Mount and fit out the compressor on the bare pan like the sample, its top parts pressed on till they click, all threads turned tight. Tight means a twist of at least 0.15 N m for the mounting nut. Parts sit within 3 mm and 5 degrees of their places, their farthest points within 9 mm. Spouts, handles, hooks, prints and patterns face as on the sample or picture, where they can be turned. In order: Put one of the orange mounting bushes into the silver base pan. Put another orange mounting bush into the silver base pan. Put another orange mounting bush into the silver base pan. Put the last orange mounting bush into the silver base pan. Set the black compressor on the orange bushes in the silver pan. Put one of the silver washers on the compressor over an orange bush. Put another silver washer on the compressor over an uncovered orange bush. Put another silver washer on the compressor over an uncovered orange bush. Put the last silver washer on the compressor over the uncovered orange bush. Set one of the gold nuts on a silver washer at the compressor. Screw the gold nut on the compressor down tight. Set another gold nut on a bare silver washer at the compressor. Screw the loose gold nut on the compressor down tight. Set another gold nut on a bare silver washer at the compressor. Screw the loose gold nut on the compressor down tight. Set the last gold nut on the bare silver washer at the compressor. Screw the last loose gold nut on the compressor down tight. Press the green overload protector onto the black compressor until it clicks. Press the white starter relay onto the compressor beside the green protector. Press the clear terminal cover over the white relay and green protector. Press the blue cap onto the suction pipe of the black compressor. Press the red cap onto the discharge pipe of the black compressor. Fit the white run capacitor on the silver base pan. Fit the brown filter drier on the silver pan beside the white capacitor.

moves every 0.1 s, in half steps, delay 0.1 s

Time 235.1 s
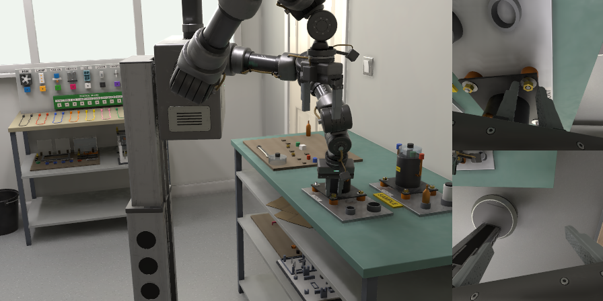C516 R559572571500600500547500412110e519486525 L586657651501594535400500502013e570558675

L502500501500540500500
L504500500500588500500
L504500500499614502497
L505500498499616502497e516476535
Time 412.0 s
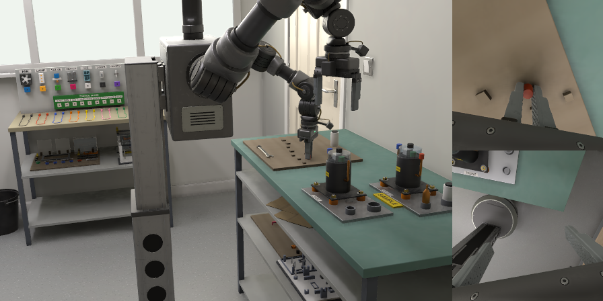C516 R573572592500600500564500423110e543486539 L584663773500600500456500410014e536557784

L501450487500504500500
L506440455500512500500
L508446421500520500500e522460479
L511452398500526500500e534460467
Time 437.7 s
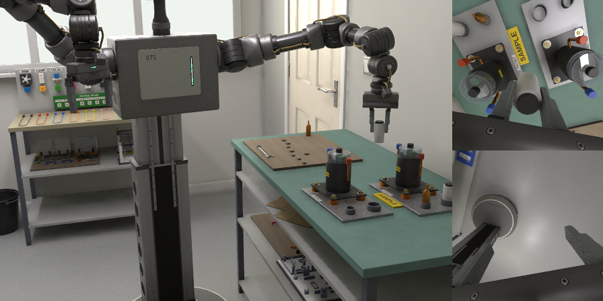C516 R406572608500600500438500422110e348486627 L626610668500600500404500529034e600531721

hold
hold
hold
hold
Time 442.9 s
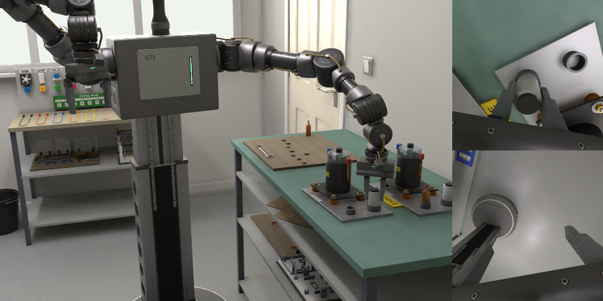C516 R406572607500600500438500422110e348486627 L615656634501600500408500540034e587558682

hold
hold
hold
hold
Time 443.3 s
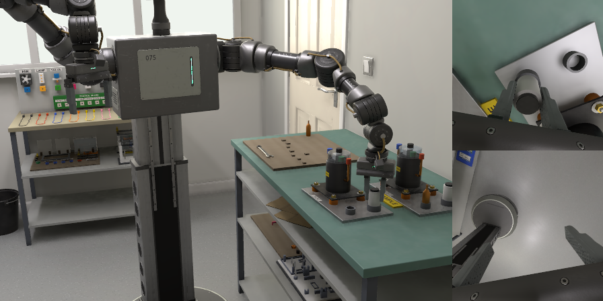C516 R406572607500600500438500422110e348486627 L615656634500600500408500540034e587557682

L500500500500500500512
L500496500
L500476500
L502450501
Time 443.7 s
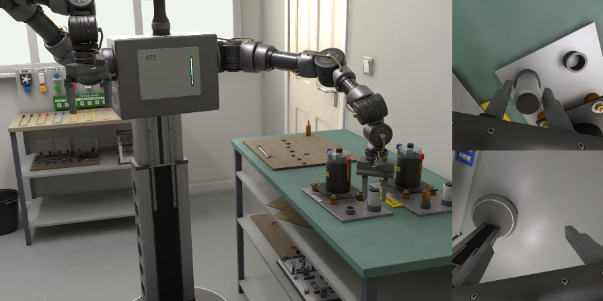C516 R406572607500600500438500422110e348486627 L615655634500600500408500540046e588556683

L503424512
L508410527499500502492
L516410550499498502500
L524420571502498501500
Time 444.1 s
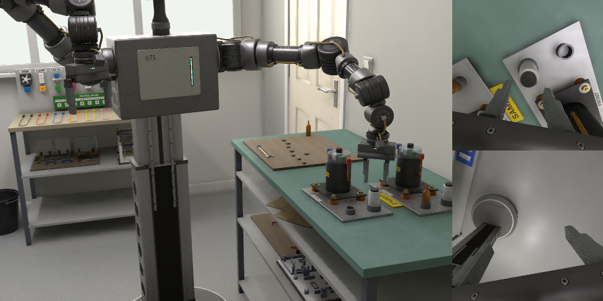C516 R406572607500600500438500422110e348486627 L616638639500600500408500539044e593546691

L527426584502496501500
L527428584e526454587
L525428583500496500500e520454585
L525432578e514464578
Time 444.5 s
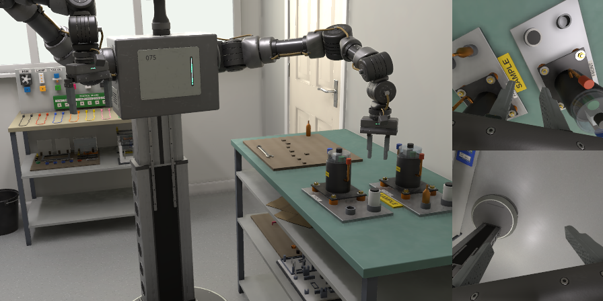C516 R406572607500600500438500422110e348486627 L622624655500600500407500537038e598536709

L521442568502498501500
L518458554502498501500
L511476531
hold
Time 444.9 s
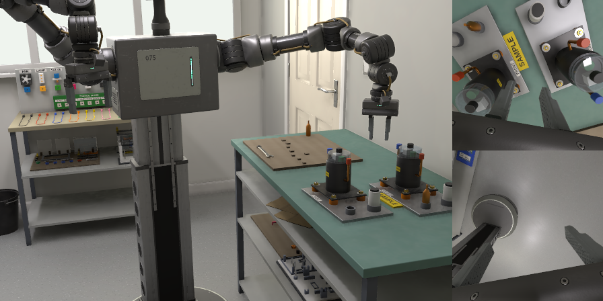C516 R406572607500600500438500422110e348486627 L625614667500600500407500536038e600533720

hold
hold
hold
B499500503
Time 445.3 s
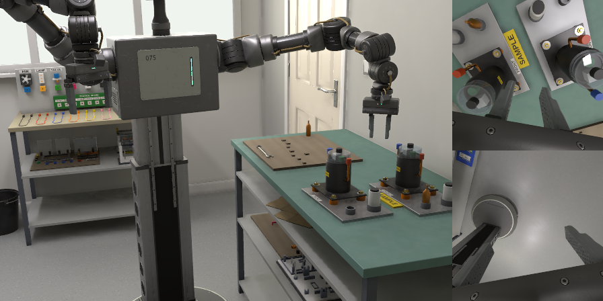C516 R406572607500600500438500422110e348486627 L625614667500600500407500536038e600533720

B497500511
B493500523
L502500505 B490500537
R503498503 B486499549
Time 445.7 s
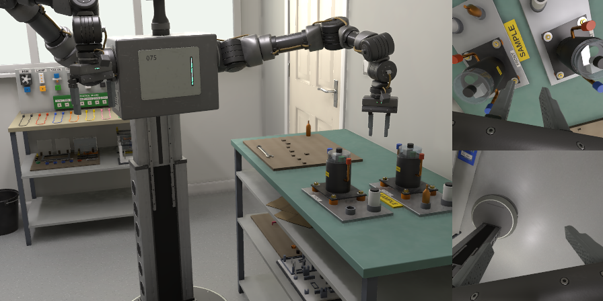C516 R412573607500600500442500418110e353486624 L627614679500600501405500531038e599533731

L502500510 B484499558
R503498503 B481499566
B479499571
B477498578
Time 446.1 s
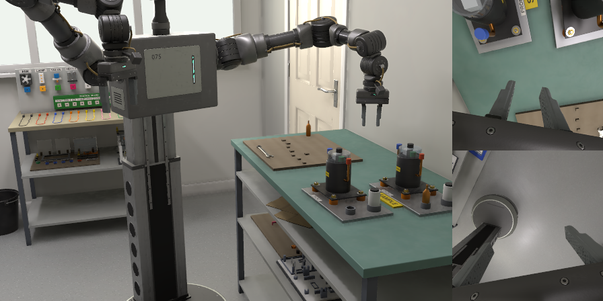C516 R432572611500600500458500409110e370486616 L630615722499600500401499513038e592533767

L497498501 B477498581
L498498504 B477498581
B477498579
R500500500 L498498499500498500500 B478498575
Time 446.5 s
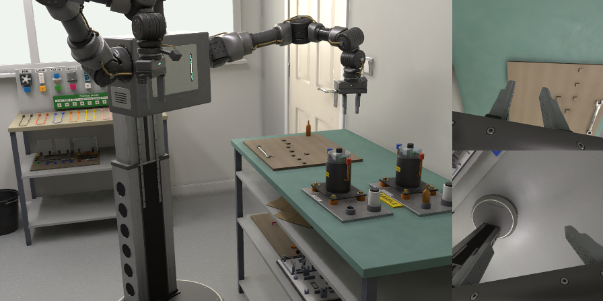C516 R454572621500600500481500402110e393486611 L620615776499600500401499489038e573533810

B480498569
B483499561
L500500496 B485499553
B488499542
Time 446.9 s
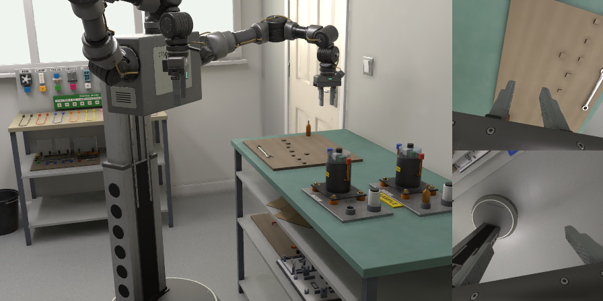C516 R469572632500600500499500400110e411486611 L604614815500600500405500470038e552533840

R499502497 L502500496 B491499531
L502498496 B494499519
L502498494500502500500
R498500495
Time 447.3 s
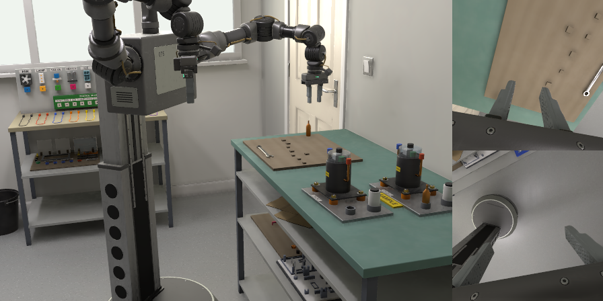C516 R474572637500600500505500400110e417486612 L597614827500600500407499464038e543533849

L502500494
hold
hold
hold
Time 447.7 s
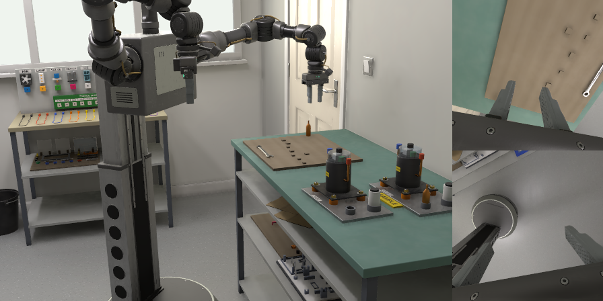C516 R474572636500600500505500400110e417486612 L598614826499600500406499465038e544533848

L500510520
L503522538501498498500
L504536561
L504548571500498500500
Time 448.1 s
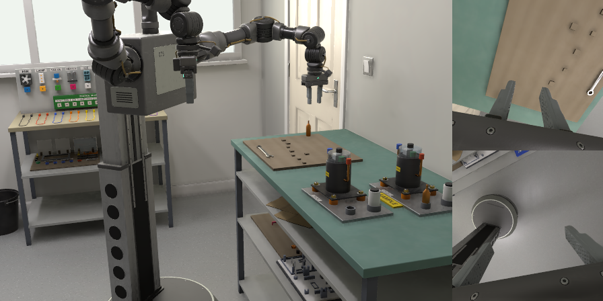C516 R474572636500600500505500400110e417486612 L599618832500600500407500464038e543535851

L504556582500496500500
L505556585500496500500
L506556587500496500500
L507556586500496500500
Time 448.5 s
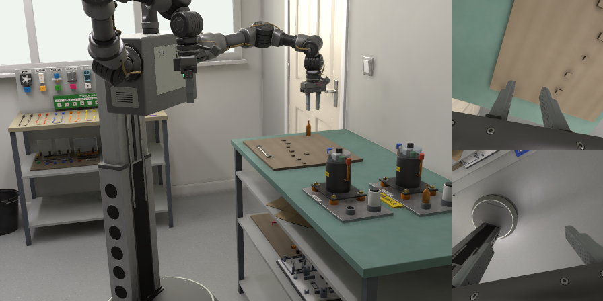C516 R474572636500600500505500400110e417486612 L600630849499600500408499462038e542542853

L506552579501496498500
L505548570e504544495
L504542547501498498500
L501536522
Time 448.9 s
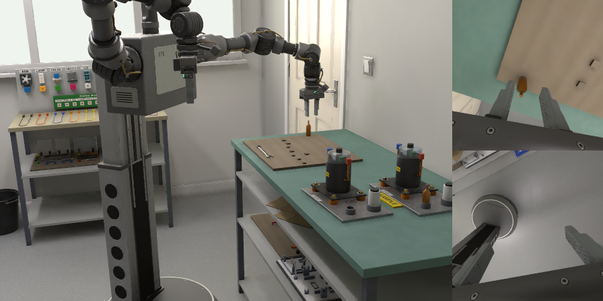C516 R474572636500600500505500400110e417486612 L600640863500600500408500460038e543550852

L502522505
L500508500
hold
hold
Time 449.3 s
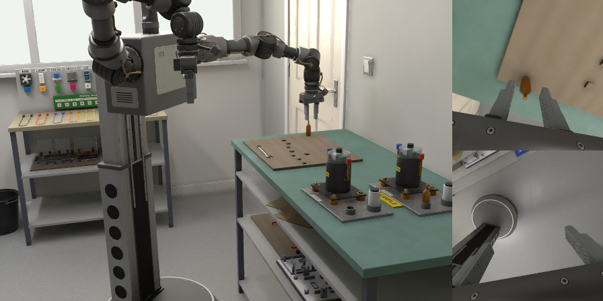C516 R474572636500600500505500400110e417486612 L601642864500600500408500460038e544551852

hold
L497516507
L494532513
L489544519
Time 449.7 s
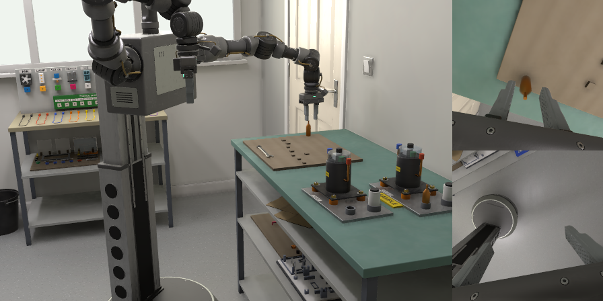C516 R474572636500600500505500400110e417486612 L600645865500600500408500460038e544553852

L489546519
L490544518
L494540513
L497530507
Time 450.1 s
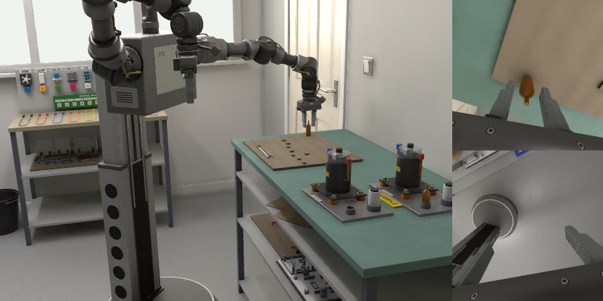C516 R474572636500600500505500400110e417486612 L598654869500600500408500460038e543559851

L499520502
L498510499
L498504499
hold
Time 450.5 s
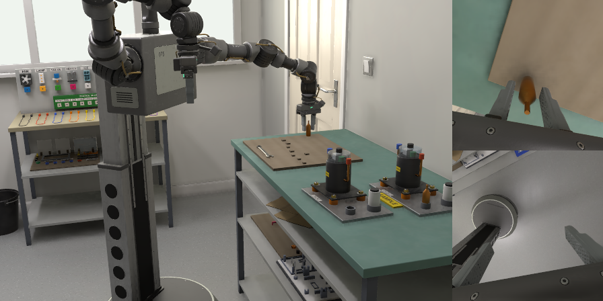C516 R474572636500600500505500400110e417486612 L598657869500600500408500460038e544561851

L500500500500500500478
hold
hold
hold
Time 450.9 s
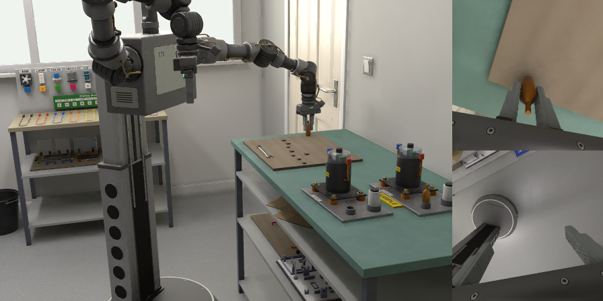C516 R474572636500600500505500400110e417486612 L598657869500600500408500460021e544561851

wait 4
L503498499
hold
hold
hold
L498476499
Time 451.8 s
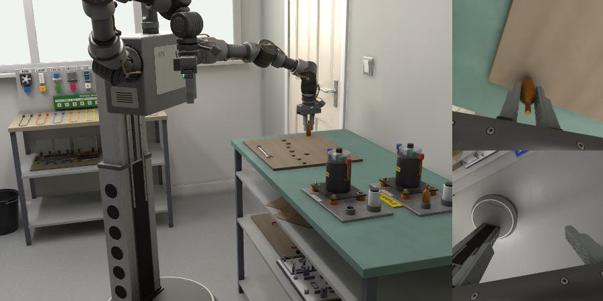C516 R474572636500600500505500400110e417486612 L598657869500600500408500460021e544561850

L499450491500502500500
L498432464500508500500
L497430436499516502500
L496428418499520502500
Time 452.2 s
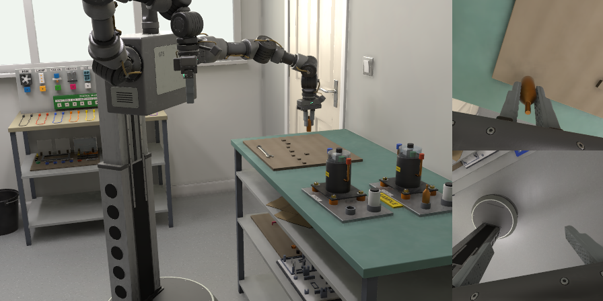C516 R474572636500600500505500400110e417486612 L598648865501600500407501463021e541553855

L497428410500522500500
L497430410500522500500
L497430410499522502500
L498430414499520502500
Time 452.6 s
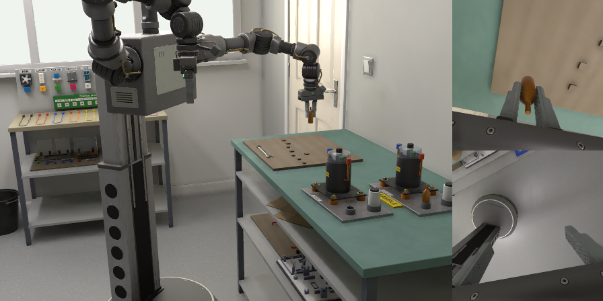C516 R473572636500600500505500400110e417486612 L598633847501600500403501477021e541545856

L498432414500520500500e511460481
L497444425500518500500e512458477
L497460442499514502500e513464475
L499478467499508502500e507476483
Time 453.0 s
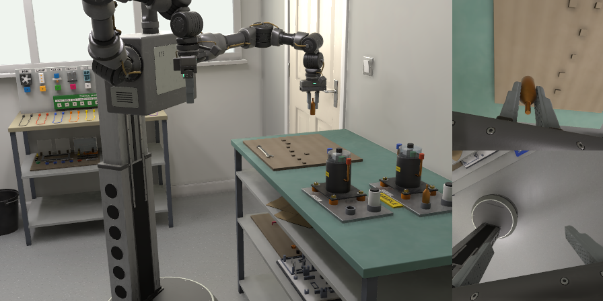C516 R473572636500600500505500400110e417486612 L597621831500600500400500490021e543538851

hold
L500500500
hold
hold
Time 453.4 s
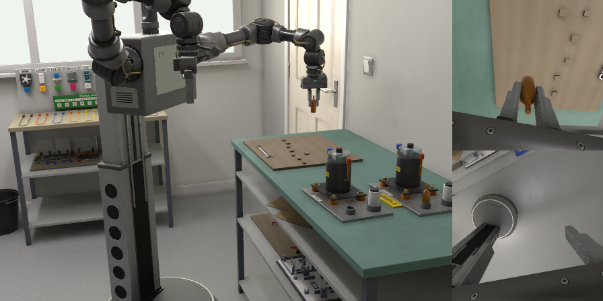C516 R474572636500600500505500400110e417486612 L597619828500600500400500493021e543536850

B501500497
B502500490
B504500479
L502498496 B505500468
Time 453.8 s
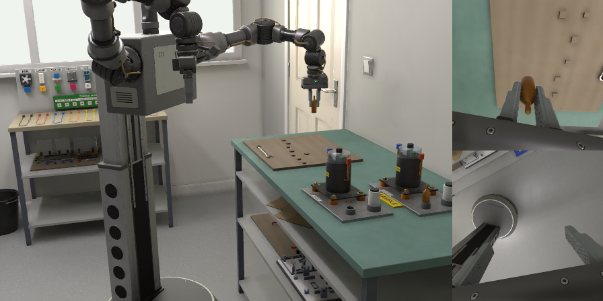C516 R472572635500600500503500400110e413486612 L599619825500600500400500495021e547536846

R498502495 B507500458
L501498494 B509500449
B510500442
B511499435
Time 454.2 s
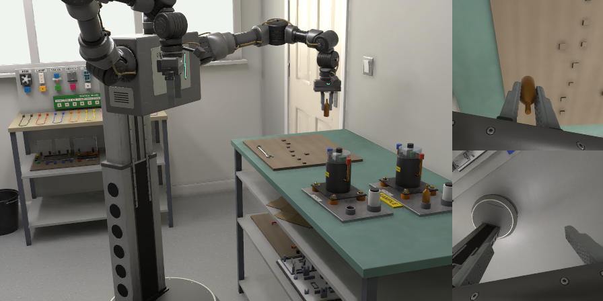C516 R458572627500600500489500401110e396486613 L611619797500600500400500509021e564536824

L501500498500502500500 B512499428
B512499423
R496500498 B512499422
L498498499 B512499419
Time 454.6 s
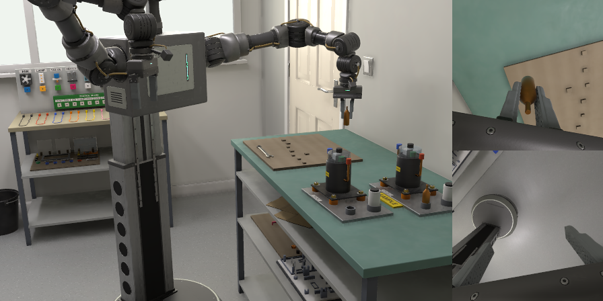C516 R436572619500600500468500405110e371486619 L622620752499600500405499530021e582536787

B513499419
B512499423
B511499427
B510499433
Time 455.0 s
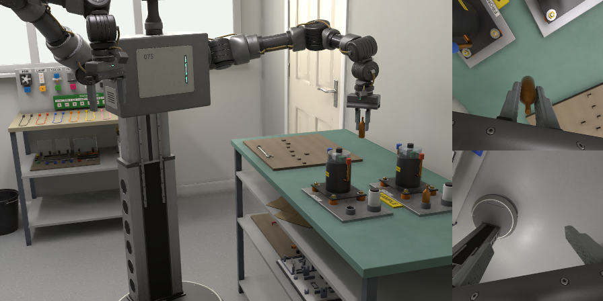C516 R411572616500600500447500415110e348486630 L622619702500600500414500552021e591536747

R501498503 B509499437
B508499446
L499498502 B506499456
L500500504 B505499465
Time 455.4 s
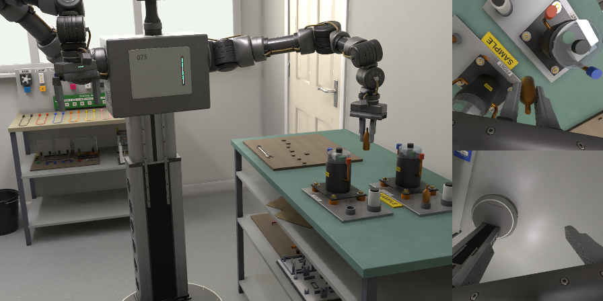C516 R392572617500600500434500425110e334486641 L615619667500600500424500565021e592536718

R504500502 L502500505 B503499476
B501499488
L504500506498498499500
L502500505
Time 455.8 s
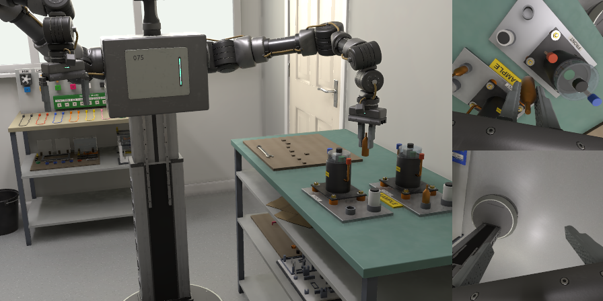C516 R387572618500600500430500429110e331486644 L612619656500600500428500569021e592536712

hold
hold
hold
hold
